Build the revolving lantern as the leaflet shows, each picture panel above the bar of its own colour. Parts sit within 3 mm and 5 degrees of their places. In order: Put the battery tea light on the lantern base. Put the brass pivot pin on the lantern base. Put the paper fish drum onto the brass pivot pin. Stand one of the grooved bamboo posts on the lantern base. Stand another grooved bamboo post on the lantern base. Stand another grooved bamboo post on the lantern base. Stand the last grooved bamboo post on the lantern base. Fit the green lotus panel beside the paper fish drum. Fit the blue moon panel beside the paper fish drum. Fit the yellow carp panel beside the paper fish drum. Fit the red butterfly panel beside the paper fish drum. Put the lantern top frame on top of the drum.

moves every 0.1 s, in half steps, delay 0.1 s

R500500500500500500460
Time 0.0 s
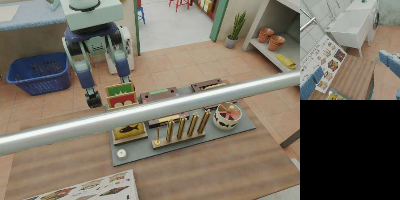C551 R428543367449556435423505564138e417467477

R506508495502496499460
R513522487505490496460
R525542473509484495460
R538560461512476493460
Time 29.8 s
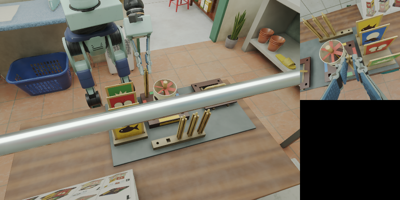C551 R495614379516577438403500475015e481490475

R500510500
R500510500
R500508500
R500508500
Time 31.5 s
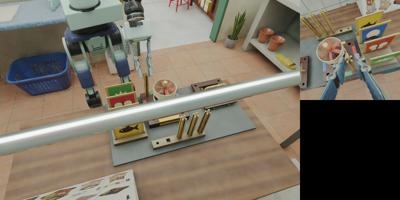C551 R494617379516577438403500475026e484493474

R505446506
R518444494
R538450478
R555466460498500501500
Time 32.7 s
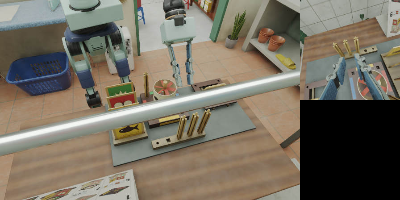C551 R529605353517575436403500474026e485495459

R569528436499498498500
R557534446
R538538458
R524540469496498498500
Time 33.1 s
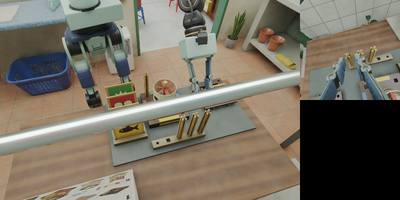C551 R543611340517575436403500474026e491507447

R512540480
R506536488
R501526492
R501516494
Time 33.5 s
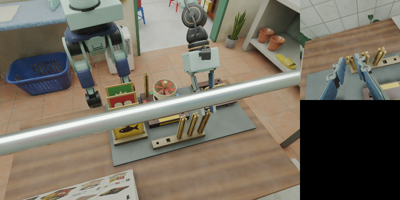C551 R546619336518574435404500474026e495516442

R500508497
hold
hold
R500500500500500500474
hold
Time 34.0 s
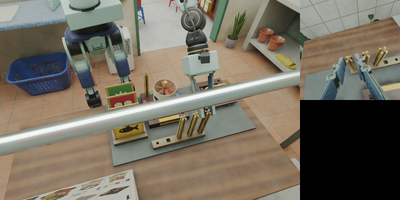C551 R545621335518574435404500473026e495518441

hold
hold
hold
hold
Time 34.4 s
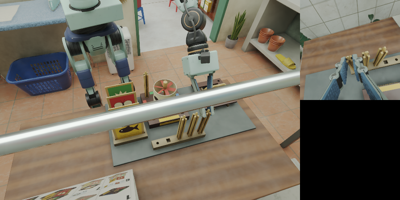C551 R545621335518574435404500473015e495518441

R500496500
R500480500
R500462503
R494452512
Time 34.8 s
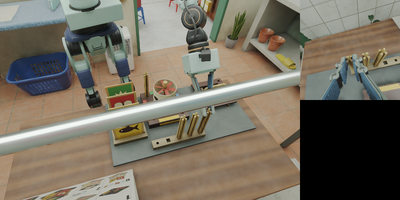C551 R546616336518574435404500473015e494515442

R490452526
R479460552
R468468576
R461478594
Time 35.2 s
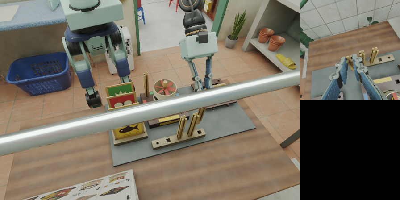C551 R542608344519574435404500473015e491507448

R458486599501502502500
R458494596
R458498599
R458504599
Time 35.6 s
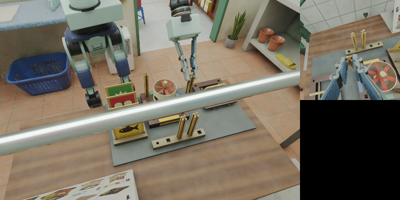C551 R533605365518574435404501473015e488497466

R461510596501504502500
R466520580
R476530557498502501500
R486532531
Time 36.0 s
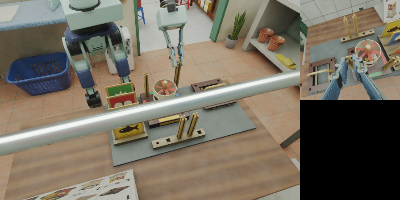C551 R525608384517574435403500475015e486495485

R494524512
R498516504
R500506500
hold
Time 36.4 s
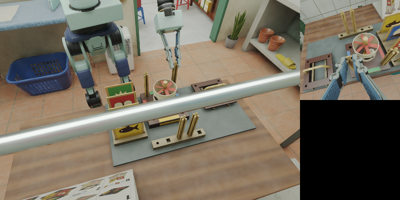C551 R523613387517574435403500475015e489499490

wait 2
R500502500
R500504500
R500508500
R500510500
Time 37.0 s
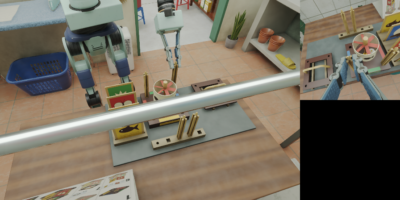C551 R523613387517574435403500475015e489499490

R500510500
R500508500
R500508500
R500510500
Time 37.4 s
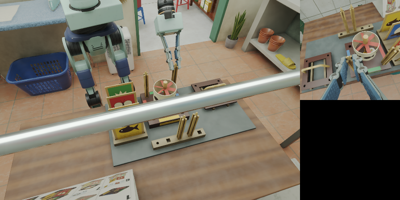C551 R523615387517574435403500475015e490501490

R500510500
R500510500
R500508500
R500508500
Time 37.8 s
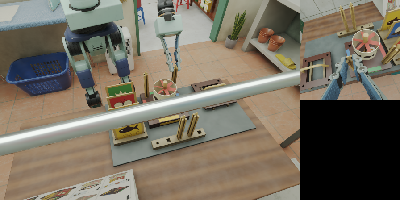C551 R523617387517574435403500475015e492503490

hold
R500502500
hold
hold
R500500500500500500511
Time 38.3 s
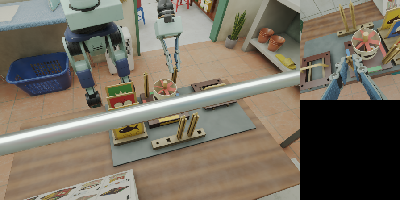C551 R523618387517574435403500475015e492504490

hold
hold
hold
R500490503
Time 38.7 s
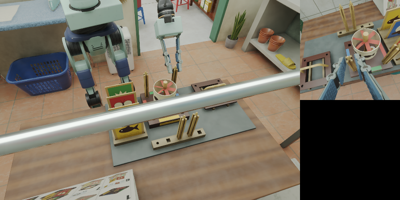C551 R523618387517574435403500475026e492504490

R499472508
R500456503
R501452489
R508454461
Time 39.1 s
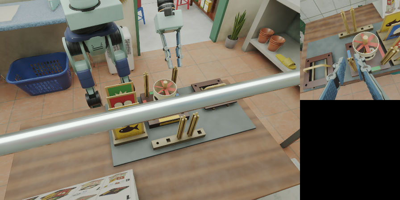C551 R523612387517574435403500475026e489499491

R514462431
R519470407
R520478396500498500500
R522486394
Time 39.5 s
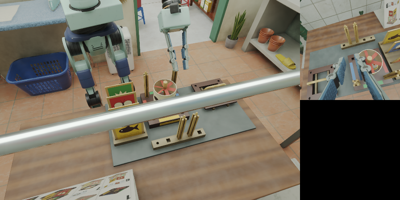C551 R527604371517574435403500475026e486494478

R523494393
R523508396
R523524396499498498500
R519540414
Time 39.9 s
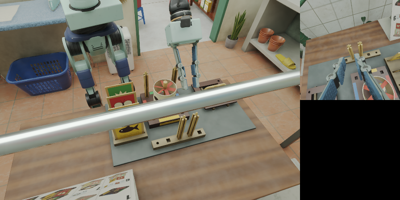C551 R532604348517574435403499474026e486497456

R515554438
R511556461
R507550477
R505542486
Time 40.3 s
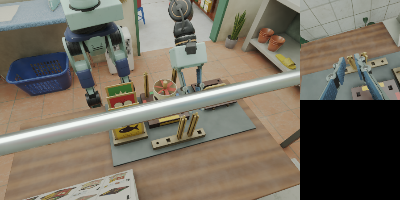C551 R535615335517574435403500474026e489507441

R503532490
R504520495
R500510497499500498500
R500502500
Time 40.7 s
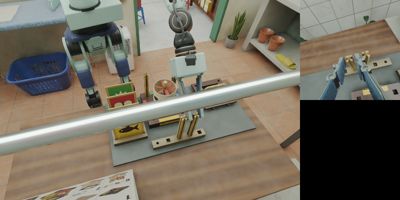C551 R535621333518574435404500474026e491513439

hold
hold
R500500500500500500474
hold
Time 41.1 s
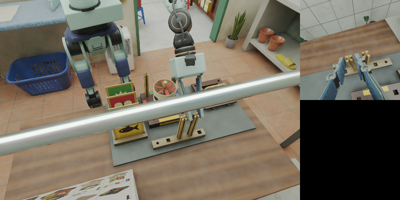C551 R535621333518573435403500474026e492513439

hold
hold
hold
hold
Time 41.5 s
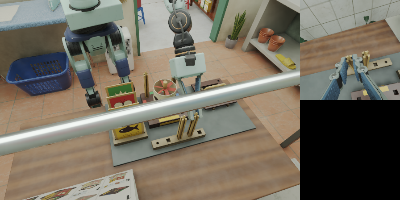C551 R535621333518573435404500474015e492513439

R500490500
R500474500
R498456504
R499446511
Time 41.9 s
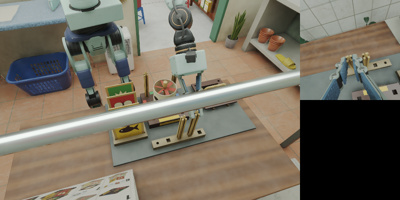C551 R535617333518573434404500474015e491512439

R496446531e486458534
R491458557
R486472577
R485488588
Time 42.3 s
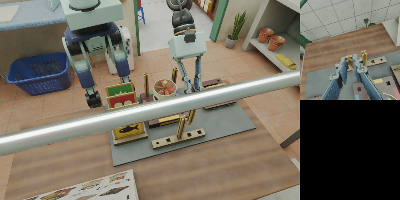C551 R534607342519573435404501473015e487502446

R487508578501502502500
R490528556
R495536532
R497532512498502501500
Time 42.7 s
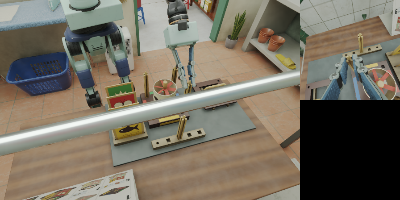C551 R531609357518574435403500474015e489499461

R501520504
hold
hold
hold
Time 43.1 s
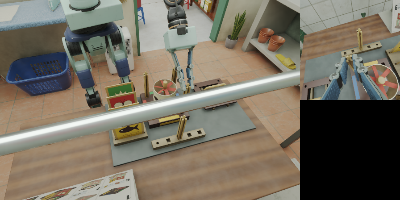C551 R531613358517573434403500475015e493503464

R500502500
R498504501502500499500
R498506501
R500508500
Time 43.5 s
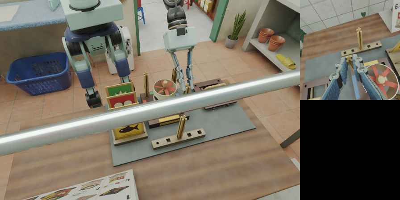C551 R531613358517574434403500475015e493503463

R502510499
R500510500
R500508500
R500508500
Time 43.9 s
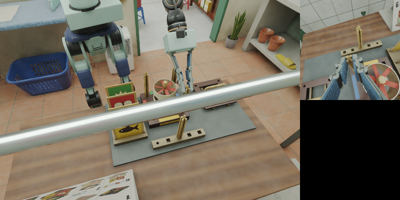C551 R531616358517574435403500475015e493504463

R500510500
R500510500
R501508502
R501508502
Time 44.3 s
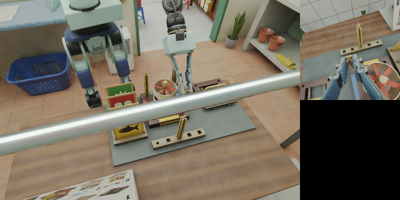C551 R531618358517574435403501475015e494506463

R500508500
hold
hold
R500502500500500500511
hold
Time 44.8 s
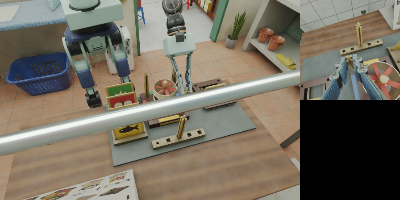C551 R531619358517573434403500475015e495507463

R500500500
hold
R500496500
R498482504
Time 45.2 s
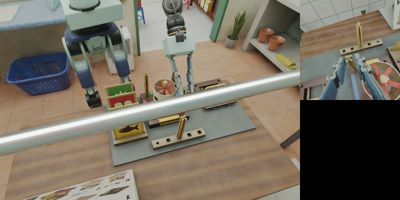C551 R531619358517573434403500475026e495507463

R498466507
R499452506
R499448496498500501500
R505462474497500500500
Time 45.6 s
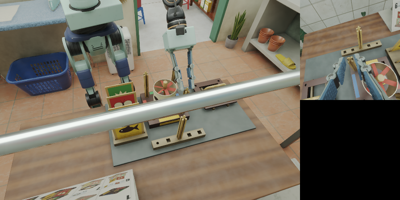C551 R531612359518573434403500475026e492502464

R506478449
R497494431497498500500
R483500422
R469508428496498498500
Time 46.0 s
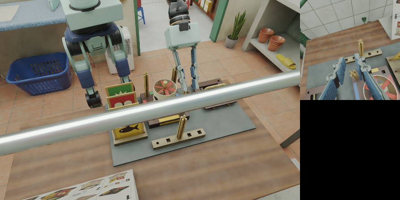C551 R531606349518572433403500474026e489500457

R464516437
R474532454496498498500
R490542465
R500544474
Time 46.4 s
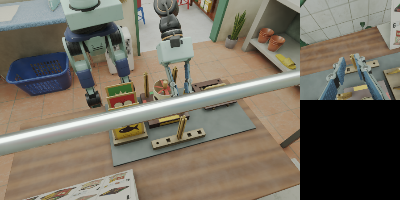C551 R525610335519570432404500473026e489504446

R502540483
R501532489
R504522492
R502512496
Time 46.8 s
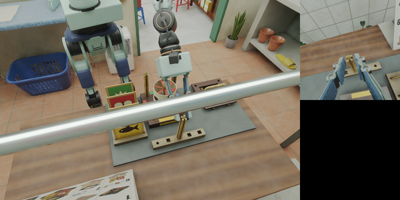C551 R525619331519570431404500473026e492512442

hold
hold
R500500500
R500500500500500500474
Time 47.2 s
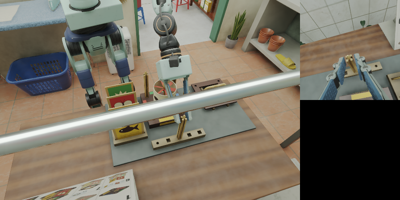C551 R525621330519570431404500473026e493513442

hold
R500500500
hold
hold
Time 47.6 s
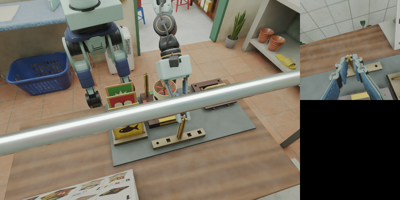C551 R525621330519570431404500473016e493513442

hold
R500496500
R500480500
R498462501
